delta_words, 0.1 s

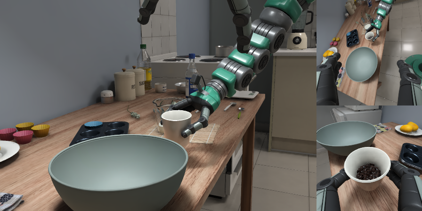R 38 239 753, -73 49 -47, -57 -6 82, 62, tips 0 -42 145, 12 37 146, -12 37 146. L 52 -7 451, -9 68 73, 91 35 -22, 126, tips 0 75 145, 12 -74 147, -12 -74 147. Camera 1098, -1 23 97, 100 3 0

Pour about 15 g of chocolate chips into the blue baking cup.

R left 29 up 11 away 37 tipaway 8 cw 2 tipright 3 close 14t500519497i500486498m500484497 L right 0
